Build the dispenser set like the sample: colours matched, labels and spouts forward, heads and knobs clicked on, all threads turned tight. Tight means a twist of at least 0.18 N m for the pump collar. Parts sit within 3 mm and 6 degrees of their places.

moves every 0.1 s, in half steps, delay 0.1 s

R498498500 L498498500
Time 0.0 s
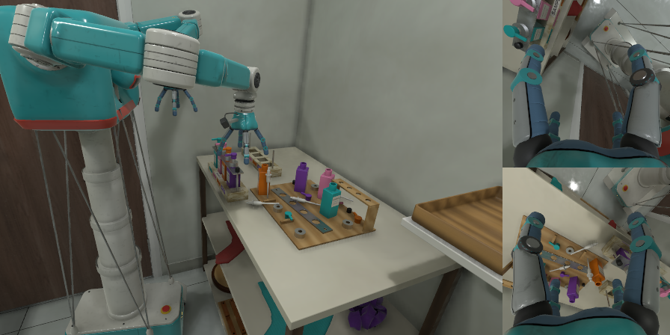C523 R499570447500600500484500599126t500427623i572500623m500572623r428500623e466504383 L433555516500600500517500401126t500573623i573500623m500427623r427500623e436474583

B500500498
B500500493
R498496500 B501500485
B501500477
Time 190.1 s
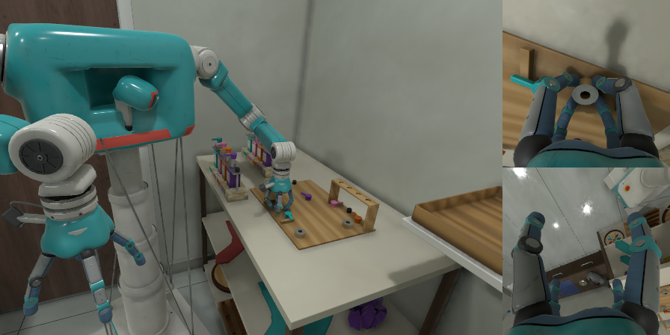C523 R446580328500600500575500566126t500427623i572500623m500572623r428500623e373520323 L532630464500600503400499505029t500519623i521500623m500477623r478500623e506563529

L500490502
L501478504500496500500
L503458515500486500500
L507436530500470500500
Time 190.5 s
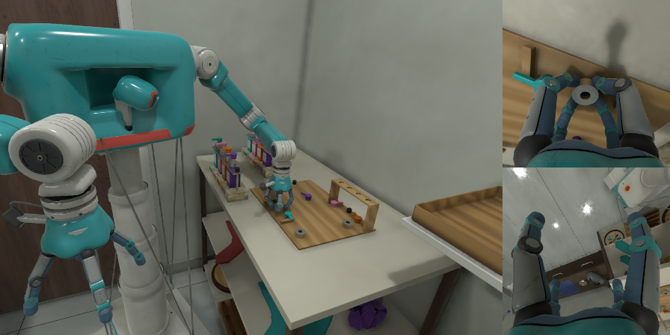C523 R446580328500600500575500566126t500427623i572500623m500572623r428500623e374520323 L532627465499600502400499503028t500519623i521500623m500477623r479500623e507561531

L512416547500454500500
L517406562500438502500
L520402569500430502500
L520402569500428500500e489458549
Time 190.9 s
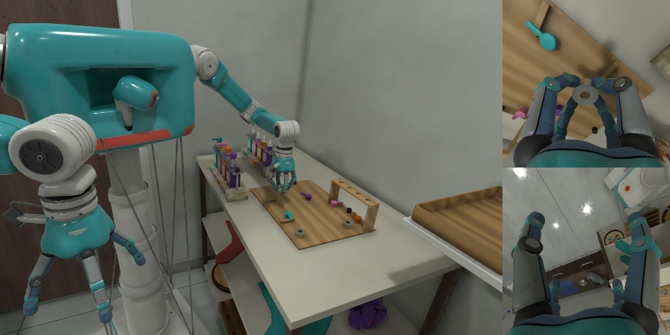C523 R446580328500600500575500566126t500427623i572500623m500572623r428500623e374520323 L536608476499600502407499464028t500519623i521500623m500477623r479500623e504555541

L520402571500428500500e498436555
L520402571500428502500e500420557
L513416574500428502500e490420557
L502436580500430500500e465440557
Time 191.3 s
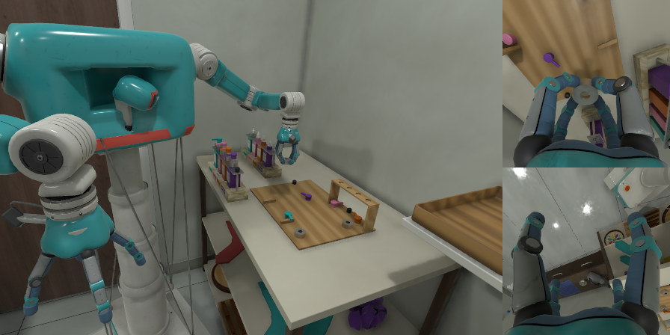C523 R446580328500600500575500566126t500427623i572500623m500572623r428500623e374520323 L540587491498600501440500420028t500519623i521500623m500477623r479500623e503539553

L487460591500430500500e441456556
L476480607502428500500e414476558
L469494614502428500500e398498548
L465500616500428500500e392508537
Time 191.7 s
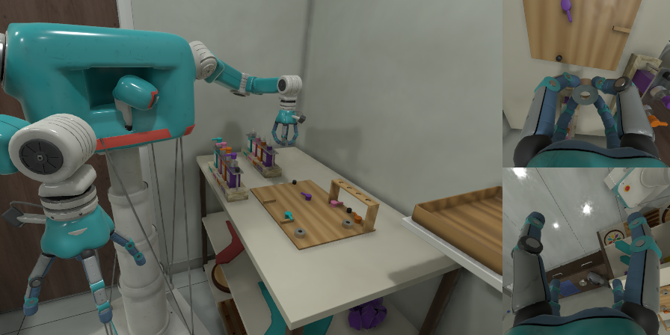C523 R446580328500600500575500566126t500427623i572500623m500572623r428500623e374520323 L537580512498600501490501401028t500519623i521500623m500477623r479500623e485533565

L463500615502428500500e392514525
L459498612502430500500e396520512
L456500608502430500500
L452500609502430500500
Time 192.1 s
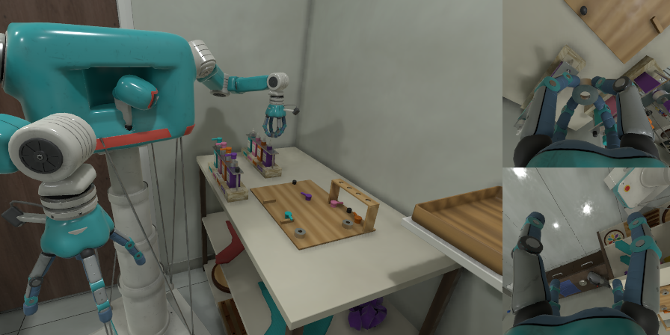C523 R446580328500600500575500566126t500427623i572500623m500572623r428500623e374520323 L528580537498600500543501410028t500519623i521500623m500477623r479500623e462537569

L455500612502428502500
L465502616500428502500
L475502617500428500500
L480504618502428500500e480522488
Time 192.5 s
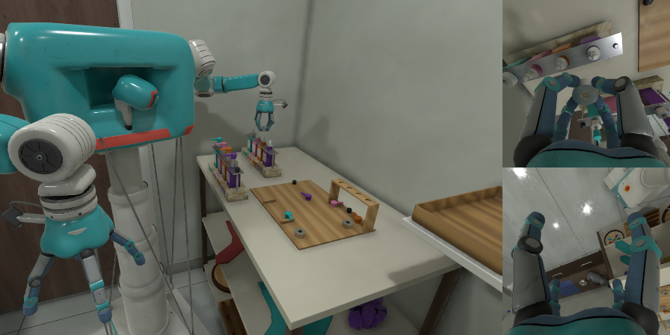C523 R446580328500600500575500566126t500427623i572500623m500572623r428500623e374520323 L519581562498600500584502446028t500519623i521500623m500477623r479500623e448537568

L485512605502438500500e496528487
L489524581500452500500
L495528552502468500500
L498526524502486500500
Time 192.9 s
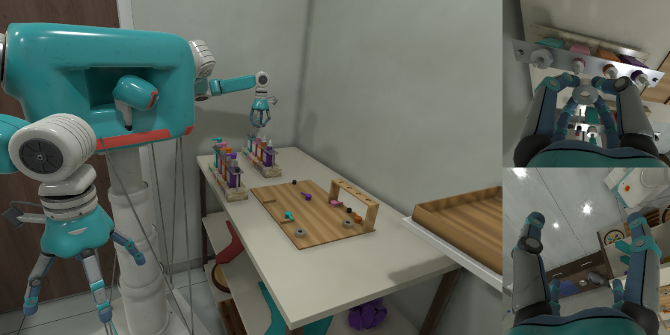C523 R446580328500600500575500566126t500427623i572500623m500572623r428500623e374520323 L515585582497600499599502487028t500519623i521500623m500477623r479500623e447541566

L499516506
L500506500500500500500
hold
hold
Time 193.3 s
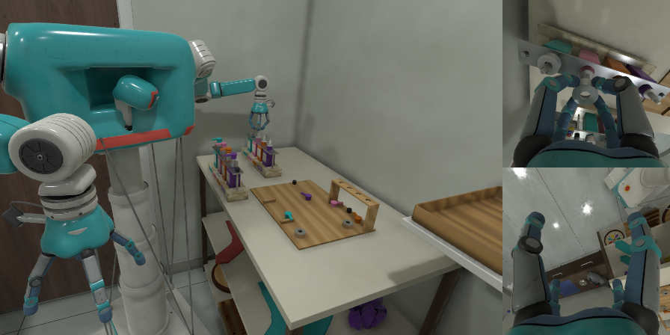C523 R446580328500600500575500566126t500427623i572500623m500572623r428500623e373520323 L515588584497600500599503490028t500519623i521500623m500477623r479500623e447543565

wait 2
L500506498
L502518498
L500526498
L500530500502500500500
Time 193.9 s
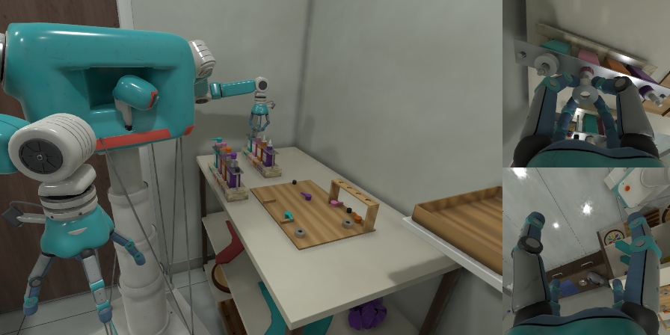C523 R446580328500600500575500566126t500427623i572500623m500572623r428500623e373520323 L516591583497600500599503490028t500519623i521500623m500477623r479500623e447544565

L500526502
L500520500e502520488
L500516500e504524487
L498512500e504522487
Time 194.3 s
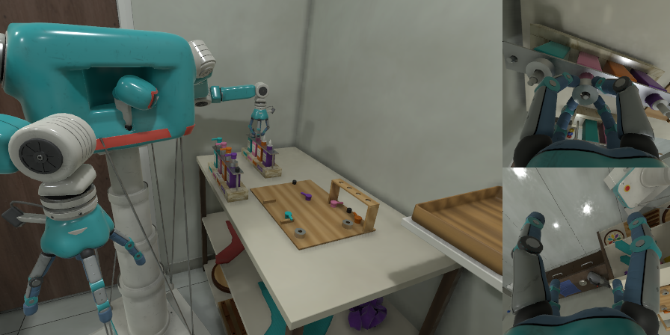C523 R446580328500600500575500566126t500427623i572500623m500572623r428500623e373520323 L516597583497600500599503490028t500519623i521500623m500477623r479500623e448548562

L498508500
L500508502
hold
L500500500
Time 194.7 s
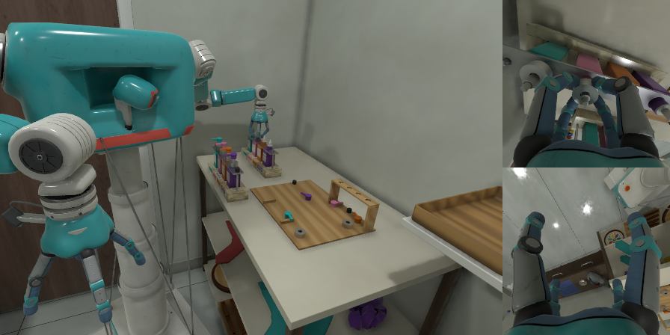C523 R446580328500600500575500566126t500427623i572500623m500572623r428500623e373520323 L516599583497600501599503490028t500519623i521500623m500477623r479500623e448550561

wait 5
L500500500
hold
hold
L500500498500528500500t500488495i481499491r518499492
L500500498500558500500i481499491r518499492
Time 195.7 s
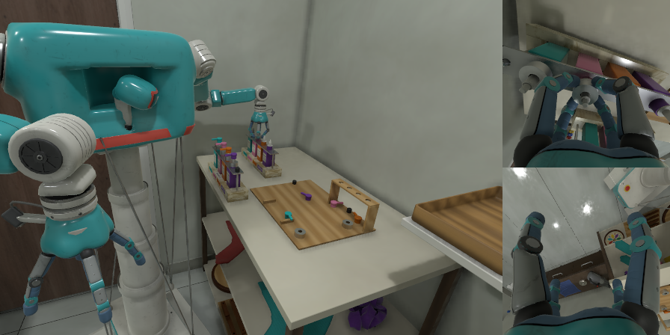C523 R446580328500600500575500566126t500427623i572500623m500572623r428500623e374520323 L516599583497600501598503482028t500519623i521500623m500477623r479500623e448549561

L498500500500584500500i481499491r517499492
L498500500500604500500t500488494i481499491r517499492
L498500500500612502500i481499491r517499492e496482511
L498500500500612502500i481499491r517499492e497490506
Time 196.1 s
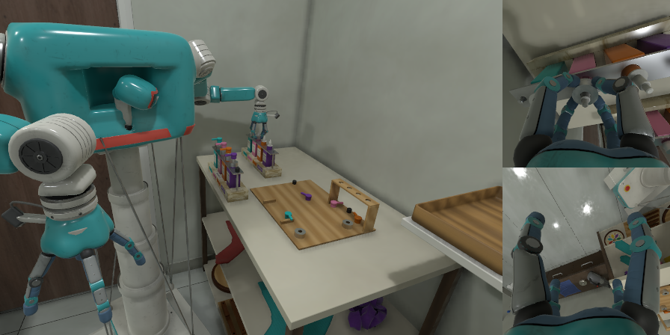C523 R446580328500600500575500566126t500427623i572500623m500572623r428500623e374520323 L515599583497600501561503421028t500519623i521500623m500477623r479500623e447544565

L498500502500612500500i481499491r517499492e498500500
L498500502500612500500i481499491r517499492e496500499
L496500501500612502500i482499491r517499492e498500500
L497500504500612502500i482499491r517499492e498500500
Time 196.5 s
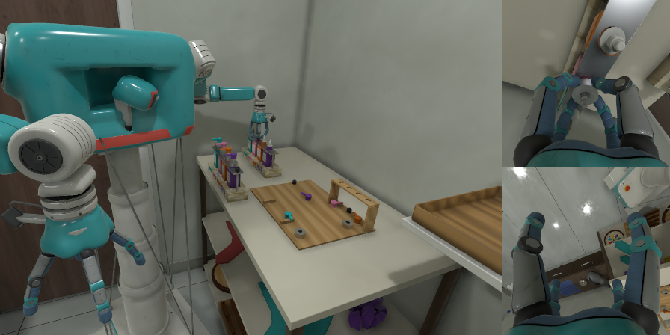C523 R446580328500600500575500566126t500427623i572500623m500572623r428500623e374520323 L515599583497600501481501402028t500519623i521500623m500477623r479500623e446544565

L497500504500610500500i481499491r517499492e498500500
L497500504500612500500i482499491r517499492e498504498
L497500504500612502500i482499491r517499492e500504498
L499500504500612502500i482499491m499518491r517499492e500500500
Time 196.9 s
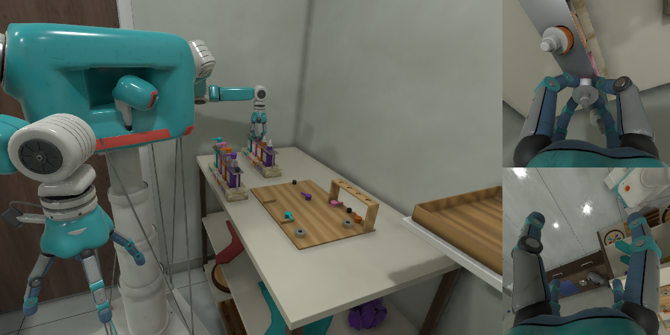C523 R446580328500600500575500566126t500427623i572500623m500572623r428500623e374520323 L514599583497600501414498449028t500519623i521500623m500477623r479500623e446544564

L499500504500612500500i482499491r517499492e500502498
L500500502500612500500i482499491r517499492e498496502
L500500502502612500500i482499492r517499492e500500500
L499500504502612500500i482499492r517499492e500500500
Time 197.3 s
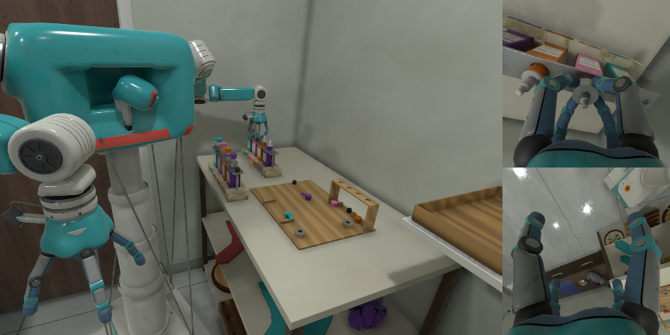C523 R446580328500600500575500566126t500427623i572500623m500572623r428500623e373520323 L514599584498600501405497530028t500519623i521500623m500477622r479500623e446544565

L502500502500612500500i482499492r518499492e502500500
L502500502500612502500i482499491r517499492e504504499
L502500502500612502500i482499491r517499492e504500501
L502500502500612500500i482498491r517498492e502502500
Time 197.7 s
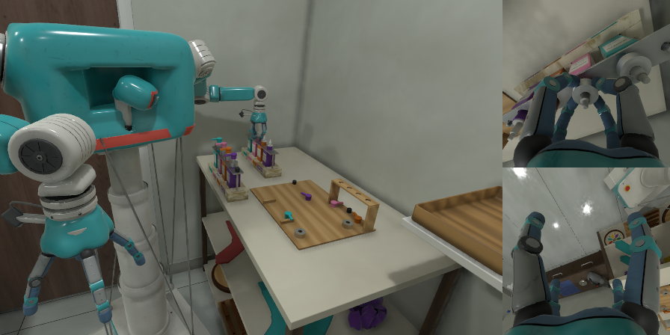C523 R446580328500600500575500566126t500427623i572500623m500572623r428500623e373520323 L515599584497600501460498591028t500519623i521500623m500477622r479500623e446544565

L502500500500612500500i482498491r518498492e500498502
L502500500500612500500i482498492r518498492e502500500
L502500500500612500500i482498492r518498492e502502498
L500500500500612500500i482498492m499518492r518498492e500500500
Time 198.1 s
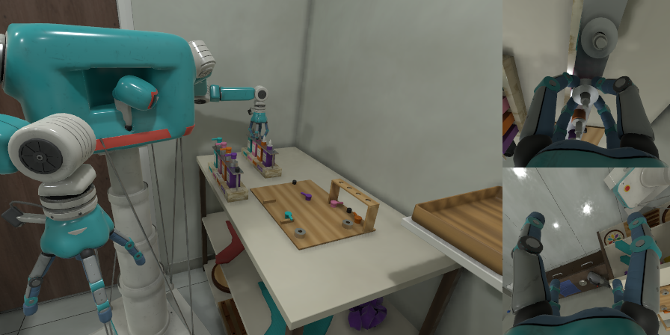C523 R446580328500600500575500566126t500427623i572500623m500572623r428500623e373520323 L515600584497600500542501591028t500519623i521500623m500477622r479500623e447544565

L500500500500612500500i482498491m499518492r518498492
L500500498500606500500i482498491m499518492r518498492e500476512
L500500500500566500500i482498491m499518492r518498492
Li482498492m499518492r518498492
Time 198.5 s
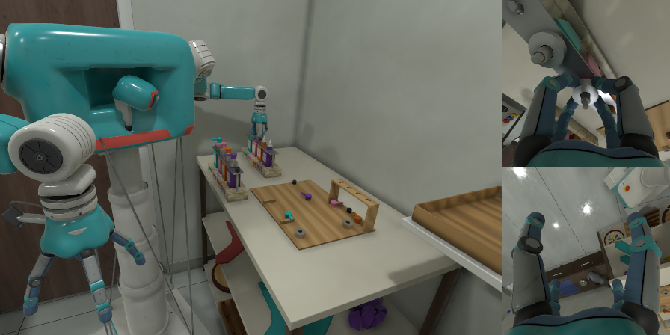C523 R446580328500600500575500566126t500427623i572500623m500572623r428500623e373520323 L515600584497600501591502542028t500519623i520500623m500477622r479500623e447540567

Li482498492m499518492r518498492
L500500500500500500500i482498492m499518492r518498492
Lt500491496i486499494m499514494r514499494
Lt500497498i495500498m500505498r505500498
L500500500500494500500t500501500i501500500m500499500r499500500
L500500500500470500500t500502500i502500500m500498500r498500500
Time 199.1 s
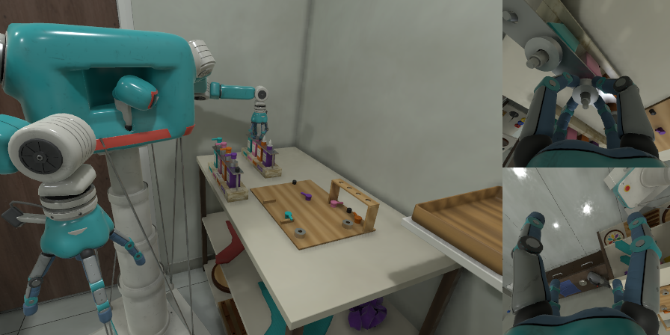C523 R446580328500600500575500566126t500427623i572500623m500572623r428500623e374520323 L515600584497600501591502542030t500520623i522500623m500476622r478500623e447540567

L500500502500442500500t500503500i503500500m500497500r497500500
L498500502500416500500t500504500i504500500m500496500r496500500
L498498502500396500500t500506500i504500500m500495500r495500500e504536480
L500498502500388500500t500504500r497500500
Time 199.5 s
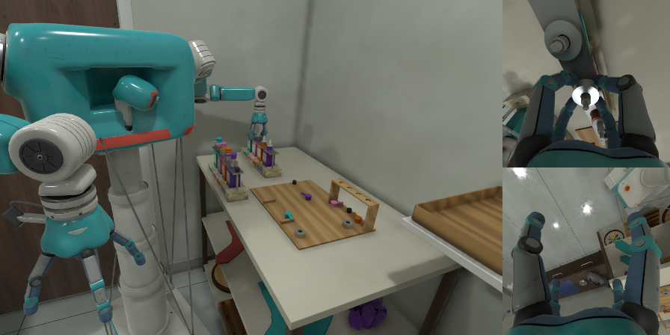C523 R446580328500600500575500566126t500427623i572500623m500572623r428500623e374520323 L515600584497600501551501586039t500524623i525500623m500472623r474500623e447545564

L500498500500388500500m500500501r499500500
L498498500500388500500m500502501e508540477
L498498500500388500500
L498498500500386500500m500502500
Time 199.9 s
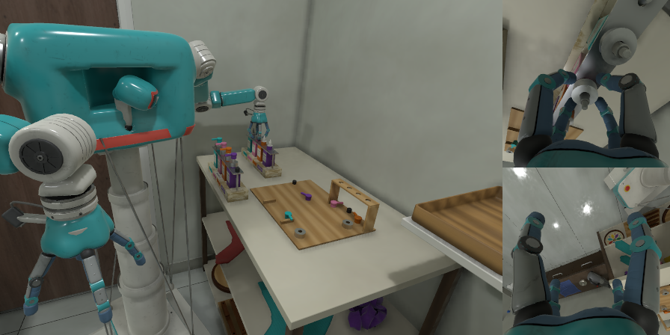C523 R446580328500600500575500566126t500427623i572500623m500572623r428500623e374520323 L515600584497600500469499595041t500527623i527500623m500472623r473500623e449554559

L498498500500386500500
L498498500500388500500e504512489
L500498498500388500500e500502498
L500498498500388500500e500500500
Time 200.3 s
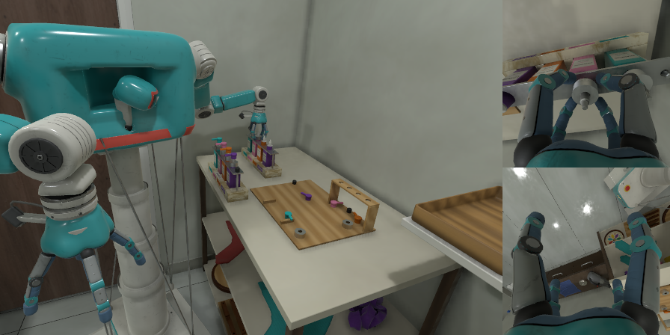C523 R446580328500600500575500566126t500427623i572500623m500572623r428500623e373520323 L515600583497600500408497539040t500527623i527500623m500473623r473500623e450557556

L500498498500388500500e498498502
L500496498500388500500e498498500
L500498498500386500500e500500500
L500498498500388500500e500502498
